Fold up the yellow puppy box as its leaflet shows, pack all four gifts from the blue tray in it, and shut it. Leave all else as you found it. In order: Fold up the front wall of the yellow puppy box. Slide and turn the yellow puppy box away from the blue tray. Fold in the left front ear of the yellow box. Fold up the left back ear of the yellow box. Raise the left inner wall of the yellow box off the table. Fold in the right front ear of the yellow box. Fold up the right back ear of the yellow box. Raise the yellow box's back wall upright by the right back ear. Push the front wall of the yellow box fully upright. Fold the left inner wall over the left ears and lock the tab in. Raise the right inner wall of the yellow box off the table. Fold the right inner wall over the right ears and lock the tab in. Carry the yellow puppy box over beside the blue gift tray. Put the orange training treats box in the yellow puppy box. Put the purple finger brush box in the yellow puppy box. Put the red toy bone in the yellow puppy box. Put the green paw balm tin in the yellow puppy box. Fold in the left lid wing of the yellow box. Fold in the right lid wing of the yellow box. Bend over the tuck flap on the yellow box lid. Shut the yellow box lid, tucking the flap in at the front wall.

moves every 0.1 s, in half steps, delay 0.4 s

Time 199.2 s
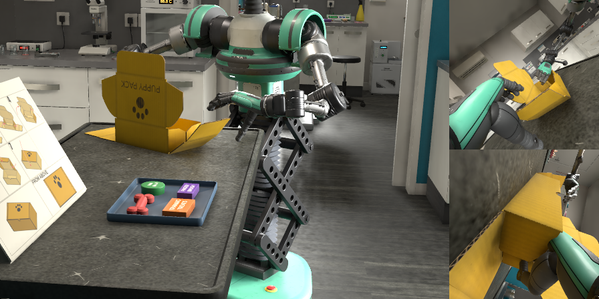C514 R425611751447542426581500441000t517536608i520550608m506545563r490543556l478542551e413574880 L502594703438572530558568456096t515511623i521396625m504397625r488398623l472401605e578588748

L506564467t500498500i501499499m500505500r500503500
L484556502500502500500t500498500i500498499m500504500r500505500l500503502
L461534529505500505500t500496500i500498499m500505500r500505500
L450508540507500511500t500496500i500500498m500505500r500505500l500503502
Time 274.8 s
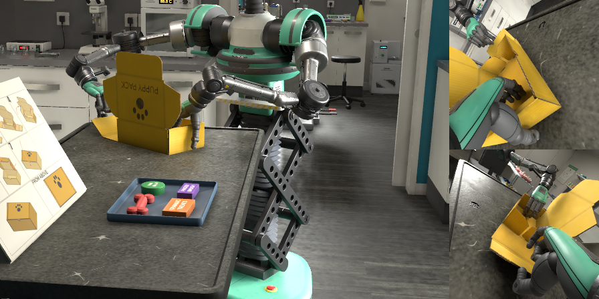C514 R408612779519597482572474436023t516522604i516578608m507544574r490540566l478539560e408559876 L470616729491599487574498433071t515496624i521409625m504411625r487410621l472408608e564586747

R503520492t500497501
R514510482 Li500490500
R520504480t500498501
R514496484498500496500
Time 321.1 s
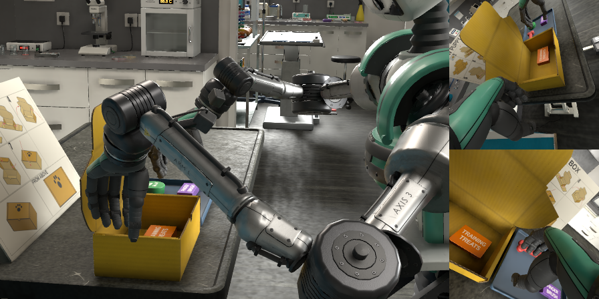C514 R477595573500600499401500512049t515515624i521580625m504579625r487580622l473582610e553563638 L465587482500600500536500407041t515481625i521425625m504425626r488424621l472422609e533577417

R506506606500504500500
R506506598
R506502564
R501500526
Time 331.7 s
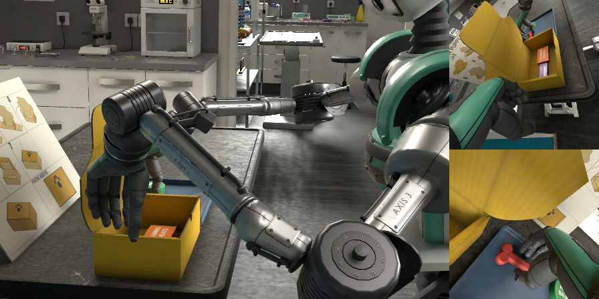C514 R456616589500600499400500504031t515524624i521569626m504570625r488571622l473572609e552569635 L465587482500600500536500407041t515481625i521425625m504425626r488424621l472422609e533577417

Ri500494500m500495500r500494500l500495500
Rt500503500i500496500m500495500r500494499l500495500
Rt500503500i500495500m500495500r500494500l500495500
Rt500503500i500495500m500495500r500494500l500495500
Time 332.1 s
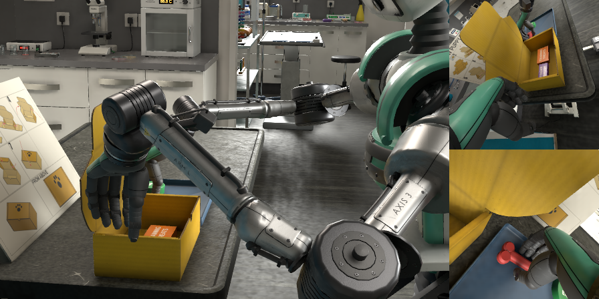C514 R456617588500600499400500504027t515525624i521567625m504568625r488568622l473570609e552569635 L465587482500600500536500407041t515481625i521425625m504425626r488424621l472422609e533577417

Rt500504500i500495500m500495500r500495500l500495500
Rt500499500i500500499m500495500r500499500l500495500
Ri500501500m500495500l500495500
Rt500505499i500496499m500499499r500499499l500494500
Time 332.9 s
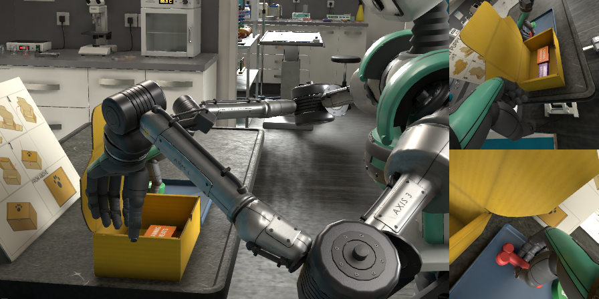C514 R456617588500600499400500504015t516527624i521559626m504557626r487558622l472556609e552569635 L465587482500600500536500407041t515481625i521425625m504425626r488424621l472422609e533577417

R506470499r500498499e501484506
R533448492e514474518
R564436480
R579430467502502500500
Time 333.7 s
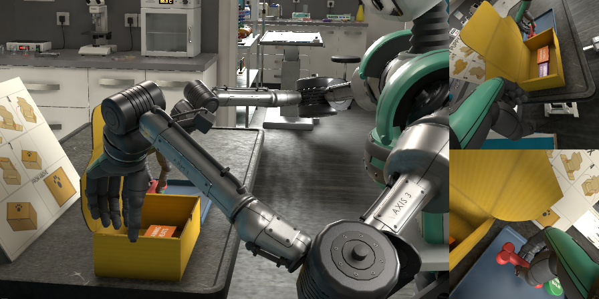C514 R465605585500600500400500505013t516530625i521558626m504558625r487557621l472554609e556564639 L465587482500600500536500407041t515481625i521425625m504425626r488424621l472422609e533577417

R495486394500504498500e418512439
R479498388e412512424
R475500388e418510417
R476500386e427508412
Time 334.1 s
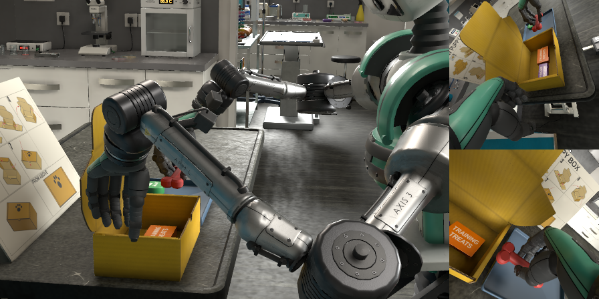C514 R476595571499600499401499511013t516530625i521558626m504558625r487557621l472554609e550564636 L466587482500600500536500407041t515481625i521425625m504425626r488424621l472422609e533577417

R477498394e438504415
R486498431
R495500472
Rt500515496r501500500
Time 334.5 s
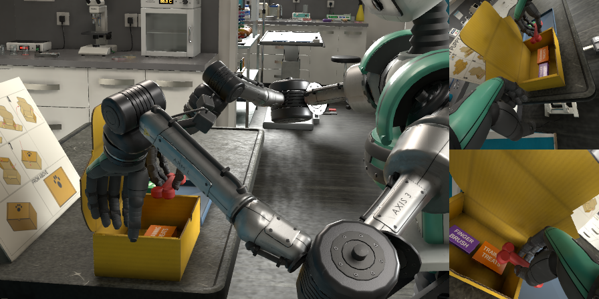C514 R471595548500600500401500512013t516530625i521558626m504558625r487557621l472554609e534566620 L465587482500600500535500407041t515481625i521425625m504425626r488424621l472422609e533577417

hold
hold
hold
R496528498
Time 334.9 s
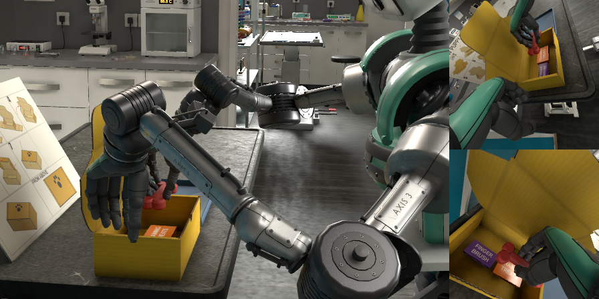C514 R469595539500600500401500512013t516530625i521558626m504558625r487557621l472554609e529566613 L465587481500600500535500407041t515481625i521425625m504425626r488424621l472422609e533577417

R494556497
R496576498
R498572498
R500560500
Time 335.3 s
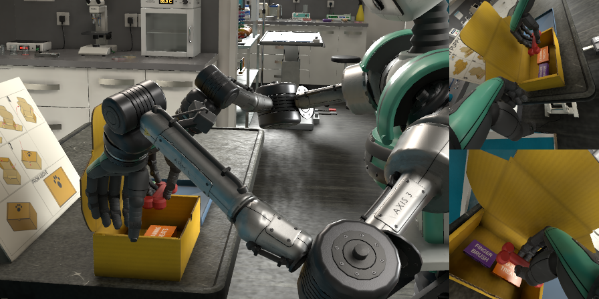C514 R469595539500600500401500512013t515530625i521558626m504558625r488558621l472554609e529566613 L465587481500600500536500407041t515481625i521425625m504425626r488424621l472422609e533577417

R500540500t500511497i500493497m500498499
R500520500t500504499i500498499m500499500
Rt500499500i500501500m500501500r500501500l500501500
Rt500499500i500501500m500501500r500502500l500502500
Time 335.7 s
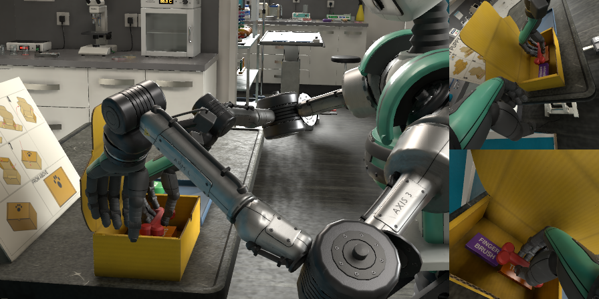C514 R468609539500600500401500512013t515530625i521558626m504558625r488558621l472554609e531572613 L465587482500600500536500407041t515481625i521425625m504425626r488424621l472422609e533577417

Rt500498500i500502500m500502500r500502500l500503500
Rt500498500i500502500m500503500r500503500l500503500
Rt500495500i500507500m500507500r500507500l500504500
Ri500509500m500508500r500509500l500515500
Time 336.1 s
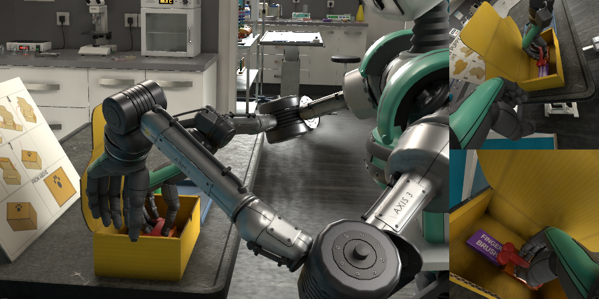C514 R468613539500600500401500512016t515528625i521560626m504559626r488559621l472555609e532574612 L466587482500600500536500407041t515481625i521425625m504425626r488424621l472422609e533577417

Rt500499500i500507500
Ri500503500l501513499
Rl500504500
Rl500500501
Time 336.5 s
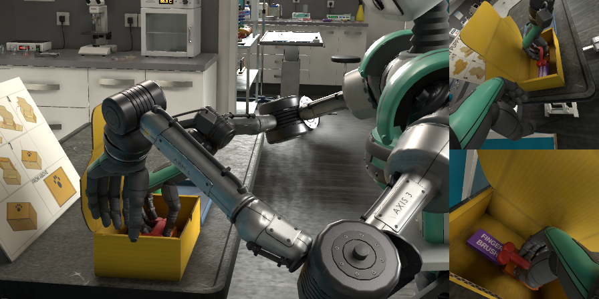C514 R468613539500600500401500512025t515524625i521564626m504564625r488564621l473559609e532574612 L465587481500600500536500407041t515481625i521425625m504425626r488424621l472422609e533577417

R500494500l500498501e496490502
R502470500
R502444500
R502428500
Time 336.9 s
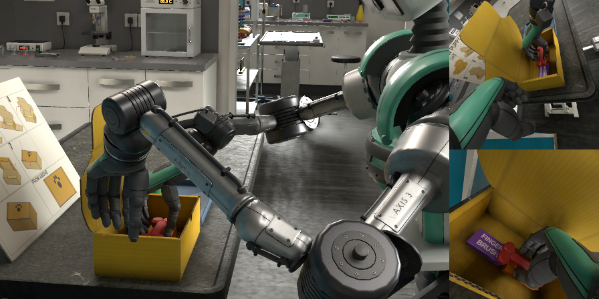C514 R468613539500600500401500512029t515524625i521569626m504569626r488569621l473573609e532574612 L465587482500600500536500407041t515481625i521425625m504425626r488424621l472422609e533577417

R507430505t500498500i500501500m500502500r500502500l500502500
R516440532t500493500i500507500m500508500r500508500l500507500
R526450563t500488500i500512500m500513500r500513500l500511499
R527470591t500484500i500516500m500516500r500514500l500516499e549480575
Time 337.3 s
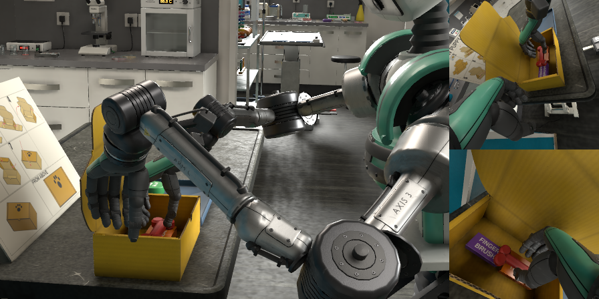C514 R468604539500600500401500512029t515524625i521569626m504569626r488569621l473571610e531570613 L465587482500600500536500407041t515481625i521425625m504425626r488424621l472422609e533577417

R526488604t500486500i500513500m500513500r500513500l500511500
R523500608
R521502606l500502499
R510504604
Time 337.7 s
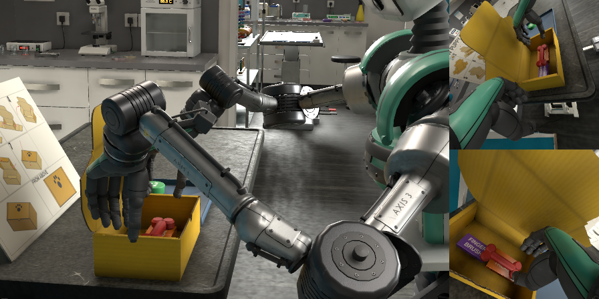C514 R472595547500600500401500512048t515515625i521579626m504579626r488580621l473581609e533567617 L465587481500600500536500407041t515481625i521425625m504425626r488424621l472422609e533577417

R496502603
R480504601
R466504601e544478529
R459506599
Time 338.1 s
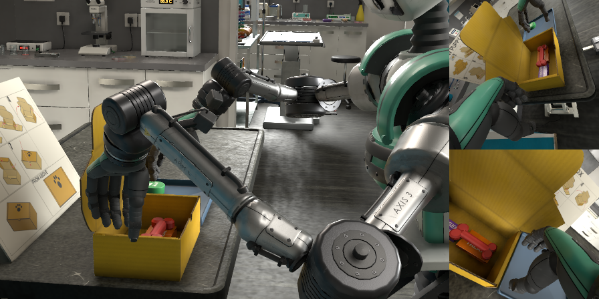C514 R476595571500600499401500512070t515504625i521589626m504589626r488590621l473588609e551564636 L465587482500600500536500407041t515481625i521425625m504425626r488424621l472422609e533577417

R455502600
R457504600
R459504599
R459506599
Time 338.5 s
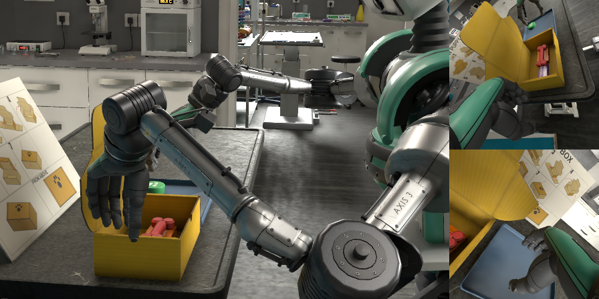C514 R470596591500600499401500512070t515504625i521589626m504589626r488590621l473588610e560560643 L465587482500600500536500407041t515481625i521425625m504425626r488424621l472422609e533577417

R461504593
R475502561
hold
R500498502
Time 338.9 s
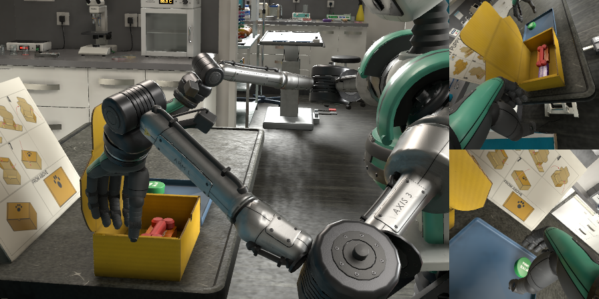C514 R462597611501600499401501512070t515504625i521589626m504589626r488590621l473588610e563559644 L465587482500600500536500407041t515481625i521425625m504425626r488424621l472422609e533577417

hold
hold
R500532502
R500564504
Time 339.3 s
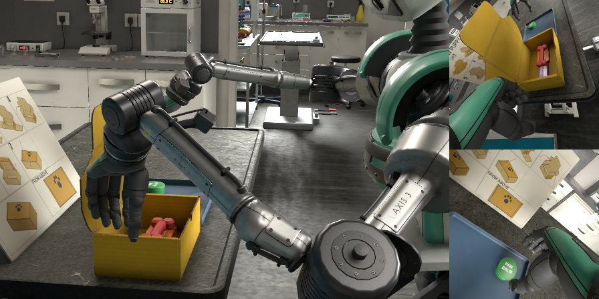C514 R459597619501600499401501512070t515504625i521589626m504589626r488590621l473588610e563559644 L465587482500600500536500407041t515481625i521425625m504425626r488424621l472422609e533577417

R501586506
R500580504e506514499
R500564502
R500544500
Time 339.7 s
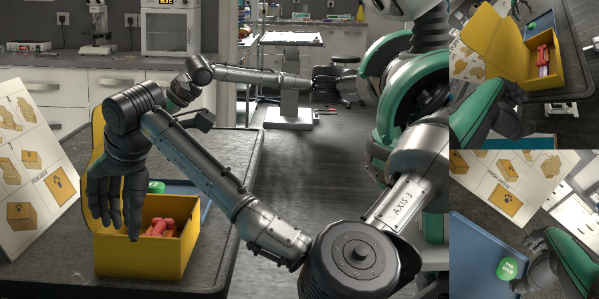C514 R459601619501600500401501512070t515504625i521589626m504589626r488590621l473588610e563559644 L465587481500600500536500407041t515481625i521425625m504425626r488424621l472422609e533577417

R500520498
hold
R500504500
Rt500501500i500499500m501497500r500497500l499500500
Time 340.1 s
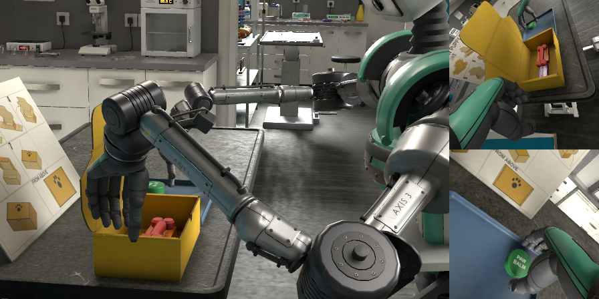C514 R459615620500600500401501512070t515504625i521589626m504589626r488590621l473588610e564563644 L465587482500600500536500407041t515481625i521425625m504425626r488424621l472422609e533577417

Rt500503500i500497500m500495500r500495500l499498500
Rm500495500r500495500l499499499
Rt500503500i500497500m500495500r500495500l500501499
Rt500503500i500497500m500495500r500495500l499503498
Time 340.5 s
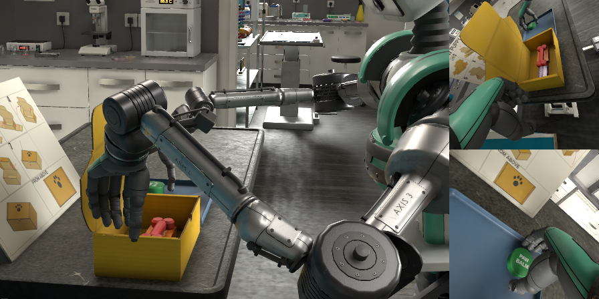C514 R459617620500600500401500512068t515504625i521589626m504586625r488589621l473587610e564563643 L466587481500600500535500407041t515481625i521425625m504425626r488424621l472422609e533577417

Rt500503500i500497500m500495500r500495500l499503498
Rt500503500i500497500m500495500r500495500l499508498
Rt500503500i500496500m500495500r500495500
Rt500499500i500496500m500499500r499495500
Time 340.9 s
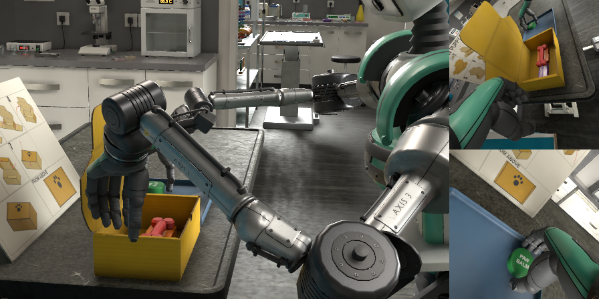C514 R459617620500600500401500512059t515508625i521585626m504580625r488582621l473583611e564564643 L465587481500600500536500407041t515481625i521425625m504425626r488424621l472422609e533577417

Ri500495500r499495500
Ri500494500r500495500
Ri500494500r500495500
Ri500494500r500495500
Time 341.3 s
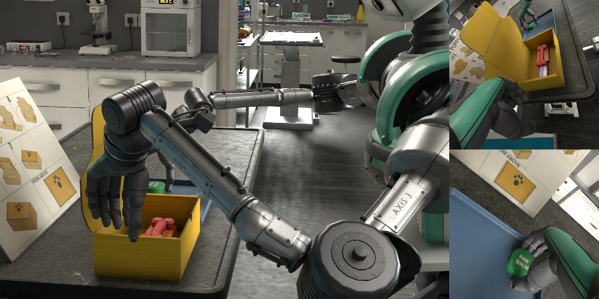C514 R459617620500600500401500512054t515509625i521580626m504576626r488576621l472590609e564564643 L465587482500600500536500407041t515481625i521425625m504425626r488424621l472422609e533577417

Rt500503500i500498500m500499500r500499500
Rt500510499i500497499m500497499
Rt501516499i500494498m500496499r500501500
R502498500i500492498l500499500
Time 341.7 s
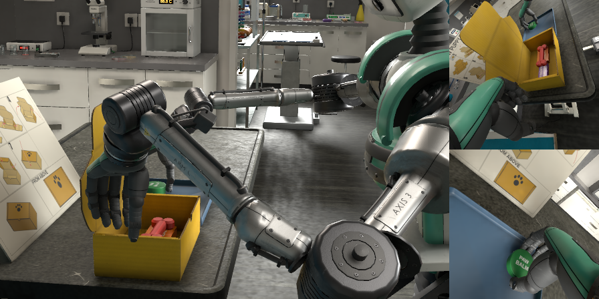C514 R459617620500600500401500512053t515507625i521574626m504576625r487570621l472590609e564564643 L465587482500600500536500407041t515481625i521425625m504425626r488424621l472422609e533577417

R502486500t501515499i500489498m500494499r500498500
R506470499r500497500
R533448492l500498500
R564434480
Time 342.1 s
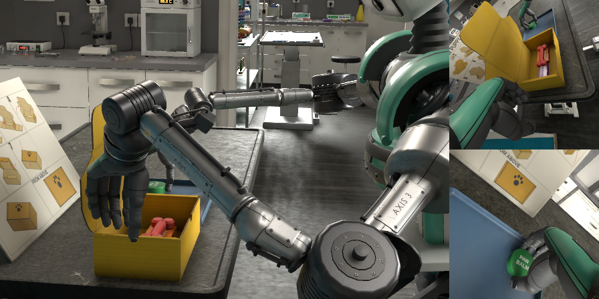C514 R459617620500600500401500512050t515510624i521575625m504575625r487570621l472590609e564564643 L465587482500600500536500407041t515481625i521425625m504425626r488424621l472422609e533577417

R574434459
R563444440
R540462415l500499500
R522474395
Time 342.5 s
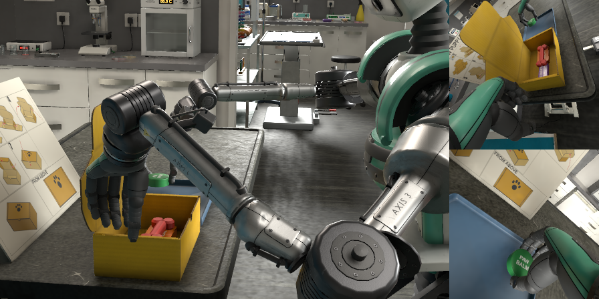C514 R465608618500600500401500512049t515510625i522574625m504575625r487567621l472587609e569560646 L465587482500600500535500407041t515481625i521425625m504425626r488424621l472422609e533577417

R512480384
R512480382l500499500e436518473
R514480383
R512480384
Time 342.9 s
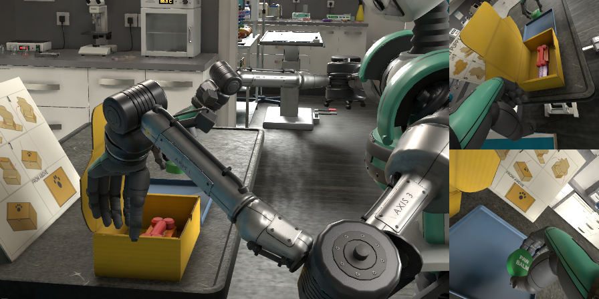C514 R474600603500600500401500512049t515510625i522574625m504575625r487567621l472586609e570558647 L466587482500600500536500407041t515481625i521425625m504425626r488424621l472422609e533577417

R504486385
R492492384l500499500
R482496383
R480498384e414512420
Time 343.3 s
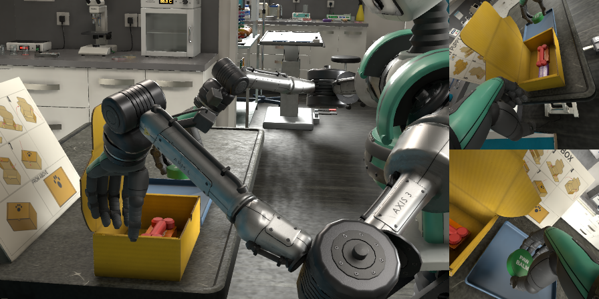C514 R476596580500600500401500512049t515510625i522574625m504574625r487567621l472585609e557562640 L466587482500600500535500407041t515481625i521425625m504425626r488424621l472422609e533577417

R478498384e421504415
R478500386e429502410
R478498384e436502405
R480502384e444500402
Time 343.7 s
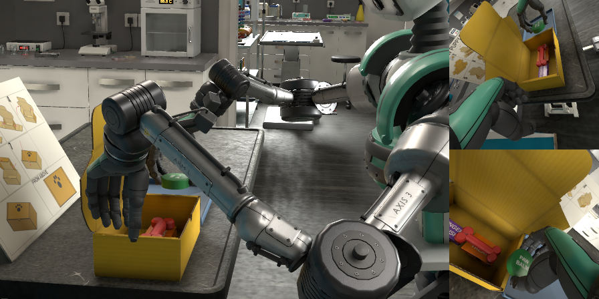C514 R474595556500600500401500512049t515510625i522574625m504574625r487567621l472584609e540567626 L465587482500600500536500407041t515481625i521425625m504425626r488424621l472422609e533577417

R480498384e452494399
R481498391498500500500e462492404
R488498429
hold
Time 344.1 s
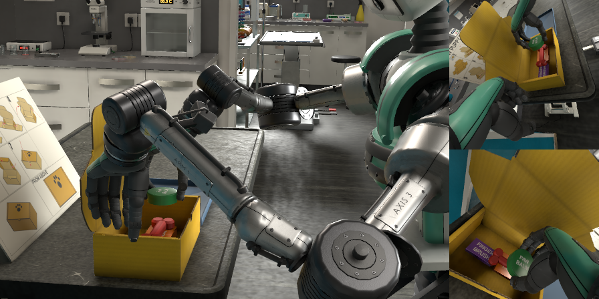C514 R469595533500600500401500512049t515510625i522574625m504574625r487567621l472584609e526567607 L465587482500600500535500407041t515481625i521425625m504425626r488424621l472422609e533577417

R500500500
hold
hold
hold
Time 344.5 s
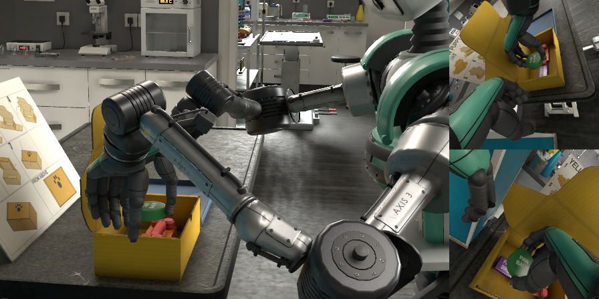C514 R467595518500600500401500512049t515510625i522574625m504574625r487567621l472584609e521566594 L465587481500600500535500407041t515481625i521425625m504425626r488424621l472422609e533577417

R498528500
R494558501
R496576502
R498572500
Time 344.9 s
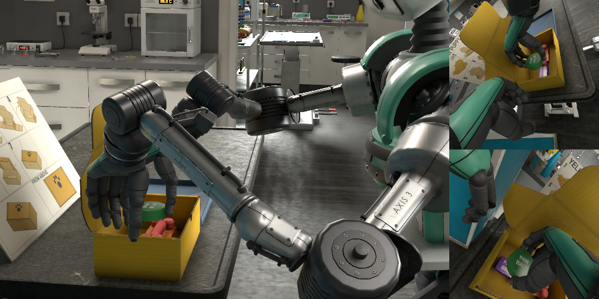C514 R467595518500600499401500512049t515510625i522574625m504574625r487567621l472584609e521566594 L465587482500600500536500407041t515481625i521425625m504425626r488424621l472422609e533577417

R500558500
R500540498t501512499i499493499m501496499l500499500
R500520500t500504500i500498500m500499500
Rt500499500i500501500m500501500r500501500l500501500
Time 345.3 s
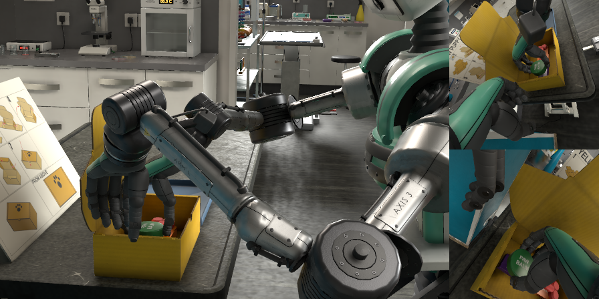C514 R466608518500600499401500512049t515510625i522574625m504574625r487567621l472584609e524571595 L465587482500600500536500407041t515481625i521425625m504425626r488424621l472422609e533577417

Rt500499500i500501500r500502500l500503500
Rt500498500i500502500m500502500r500503500l500503500
Rt500498500i500502500m500503500r500503500l500503500
Rt500495500i500507500m500507500r500507500l501502500
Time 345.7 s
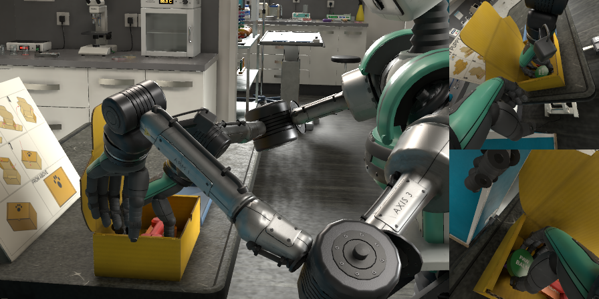C514 R466613518500600499401500512051t515509625i522575626m504575625r487567621l472584609e525574595 L466587481500600500536500407041t515481625i521425625m504425626r488424621l472422609e533577417

Rt500494500i500512500m500511500r500513500l501503500
Rt500497500r500514500l501501500
Rt500501500r500512500l500501500
R500494500t500503500r500507500 L498498500500498500500
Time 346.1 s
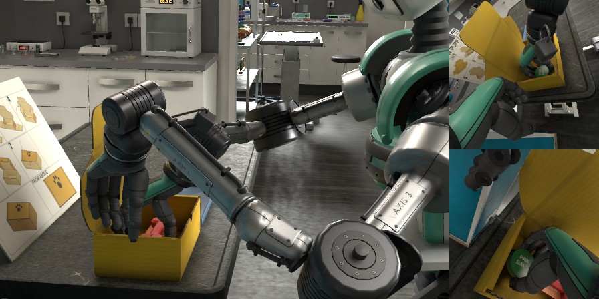C514 R466613518500600499401500512058t515506625i522579626m504579625r487572622l472588609e525574595 L465587481500600500536500407041t515481625i521425625m504425626r488424621l472422609e533577417

R502470500e492482501 L484496502503488492500
R502442500t500502500i499498500m500497500r500497500l500497500e486470500 L466494504504476483500
R502422500t500507500i499492500m500491500r500490500l500492500 L456492505503470477500
R504416504t500511500i500489500m500488500r500488500l500489500 L454492505503468477500
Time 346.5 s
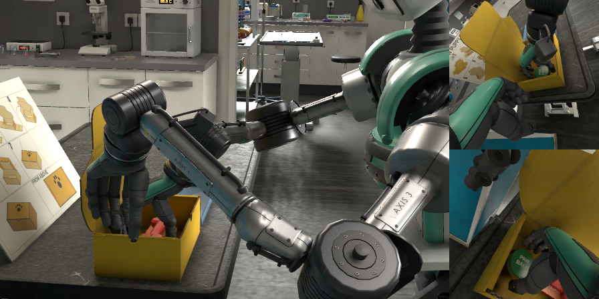C514 R466613518500600499401500512069t515503625i522588626m504588625r487587622l473590609e525574595 L465587482500600500536500407041t515481625i521425625m504425626r488424621l472422609e533577417

R505406522t500511500i500489500m500488500r500488500l500489500 L456492505505468477500
R505398542t500510500i500488500m500488500r500488500l500488500 L458492503505468477500
R505394556t500510500i500489500m500495500r500495500l500495500 L458492503503470477500
R503396558t500510500i500494500m500494500r500495500l500496500e500450534 L456492505503470477500
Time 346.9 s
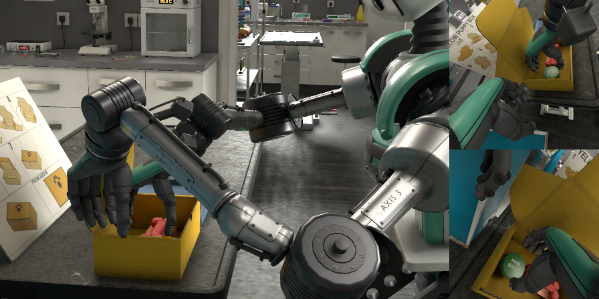C514 R466600518500600499401500512054t515511625i521581626m504580626r487579622l473581609e522568595 L458586482514599503552496415041t515481625i521425625m504425626r488424621l472422609e526576422

R497398559502500500500t500501499m500498499l500497500 L456492505503468477500
R491396557t500505499i500495499m500495499 L456492503504468479500
R484398556t500501500i500499500m500499500 L458494503504468479500
R483398556t500506499i500497499m500499500e505430528 L458494503505468477500
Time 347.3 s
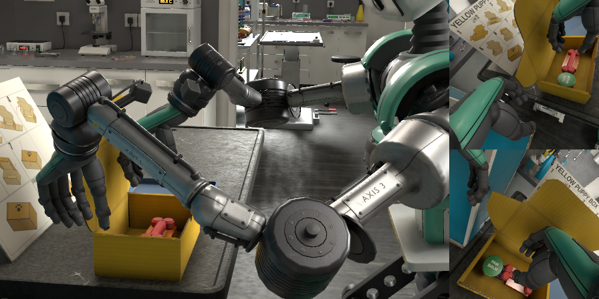C514 R467579528500600499401500512030t515524625i521568626m504569626r487569622l473572609e522560600 L450584483528595511568488427041t515481625i521425625m504425626r488424621l472422609e520573429

R481398559t499500500i500501500m500501500e507426525 L458492503505468477500
R474404555t499500500e511424523 L456492503503470477500
R444440539t500499501e504442502 L458494503504470479500
R416476524e496462482 L459494507504470479500
